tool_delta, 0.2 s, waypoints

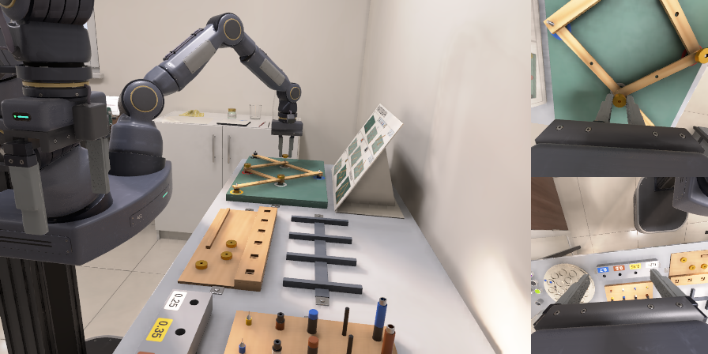R -218 174 414, 0 100 0, 14 0 99, 110. L 87 357 1365, 0 100 -1, -100 0 2, 24. Base. Camera 430, 1 31 95, 100 -4 0

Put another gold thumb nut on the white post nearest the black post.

R500499501 L499499502501499427476 B500500500
